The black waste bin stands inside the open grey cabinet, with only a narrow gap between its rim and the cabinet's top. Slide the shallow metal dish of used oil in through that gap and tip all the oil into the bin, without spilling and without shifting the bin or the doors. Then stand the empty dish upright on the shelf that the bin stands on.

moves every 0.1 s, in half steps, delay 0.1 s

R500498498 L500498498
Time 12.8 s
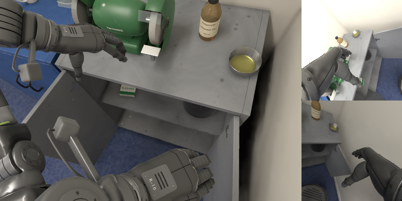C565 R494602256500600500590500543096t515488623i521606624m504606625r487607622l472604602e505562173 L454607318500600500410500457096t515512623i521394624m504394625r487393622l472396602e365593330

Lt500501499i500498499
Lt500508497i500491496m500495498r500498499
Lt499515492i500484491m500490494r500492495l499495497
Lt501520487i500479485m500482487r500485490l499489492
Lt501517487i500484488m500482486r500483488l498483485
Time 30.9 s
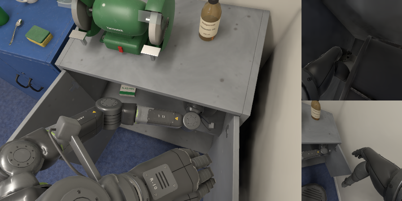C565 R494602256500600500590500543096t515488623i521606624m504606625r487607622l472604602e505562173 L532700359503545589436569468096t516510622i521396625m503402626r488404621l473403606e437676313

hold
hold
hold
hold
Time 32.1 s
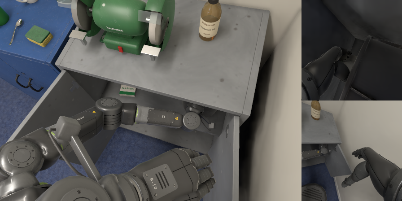C565 R494602256500600500590500543096t515488623i521606624m504606625r487607622l472604602e505562173 L532700359503545589436569468096t516510622i521396625m503402626r488404621l473403606e437676313

hold
hold
hold
hold
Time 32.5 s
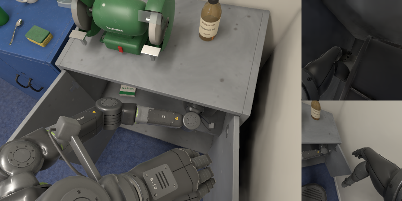C565 R494602256500600500590500543096t515488623i521606624m504606625r487607622l472604602e505562173 L532700359503545589436569468096t516510622i521396625m503402626r488404621l473403606e437676313

hold
hold
hold
hold
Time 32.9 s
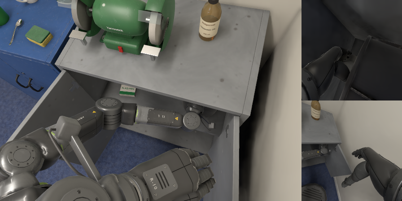C565 R494602256500600500590500543096t515488623i521606624m504606625r487607622l472604602e505562173 L532700359503545589436569468096t516510622i521396625m503402626r488404621l473403606e437676313

hold
hold
hold
hold
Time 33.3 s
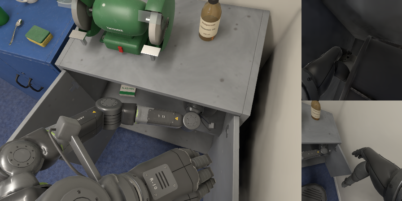C565 R494602256500600500590500543096t515488623i521606624m504606625r487607622l472604602e505562173 L532700359503545589436569468096t516510622i521396625m503402626r488404621l473403606e437676313

hold
hold
hold
hold
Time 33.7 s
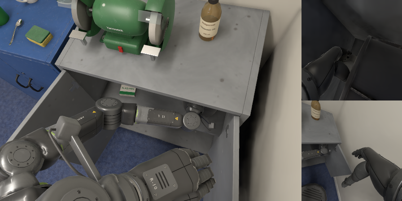C565 R494602256500600500590500543096t515488623i521606624m504606625r487607622l472604602e505562173 L532700359503545589436569468096t516510622i521396625m503402626r488404621l473403606e437676313

hold
hold
hold
hold
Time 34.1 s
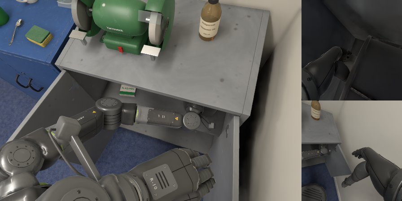C565 R494602256500600500590500543096t515488623i521606624m504606625r487607622l472604602e505562173 L532700359503545589436569468096t516510622i521396625m503402626r488404621l473403606e437676313

hold
hold
hold
hold
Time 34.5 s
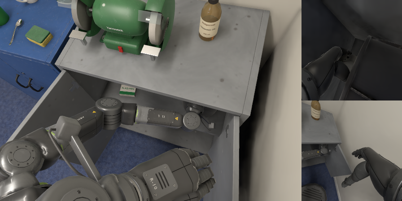C565 R494602256500600500590500543096t515488623i521606624m504606625r487607622l472604602e505562173 L532700359503545589436569468096t516510622i521396625m503402626r488404621l473403606e437676313

hold
hold
hold
hold
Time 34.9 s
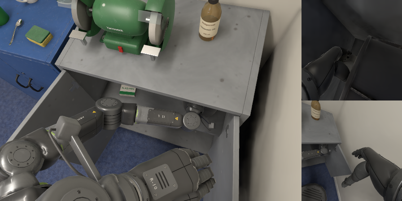C565 R494602256500600500590500543096t515488623i521606624m504606625r487607622l472604602e505562173 L532700359503545589436569468096t516510622i521396625m503402626r488404621l473403606e437676313

hold
hold
hold
hold
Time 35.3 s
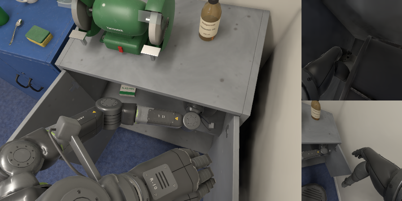C565 R494602256500600500590500543096t515488623i521606624m504606625r487607622l472604602e505562173 L532700359503545589436569468096t516510622i521396625m503402626r488404621l473403606e437676313

L498496496496500496500
L496494496490500490500
L492496496483500483500
L490498498477500475500
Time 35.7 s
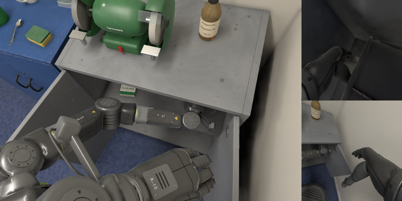C565 R494602256500600500590500543096t515488623i521606624m504606625r487607622l472604602e505562173 L532700359505548587438570465096t516510622i521396625m503402626r488404621l473403606e436676313

L490502496473498469500e484504507
L492502498473498467500
L494504500473498467500t497495501i498507502r500501501
L494506500471500465500
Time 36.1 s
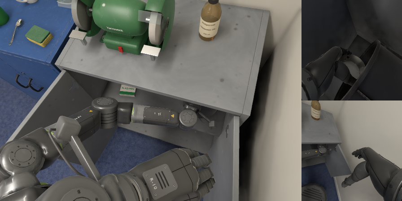C565 R494602256500600500590500543096t515488623i521606624m504606625r487607622l472604602e505562173 L531701358515560578453574452096t515510622i521396625m503402626r488404621l473403606e433677314

L494508500471502465500
L496508500473504467500
L498508500473504467500
L498508498473506467500
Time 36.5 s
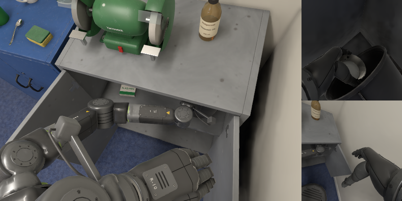C565 R494602256500600500590500543096t515488623i521606624m504606625r487607622l472604602e505562173 L530704358531569565469572438096t515511623i521395625m503402626r487404622l473403606e429679315

L498506496473506467500
L496504494473508467500e470504507
L498498492475510465500
L496494492477512465500
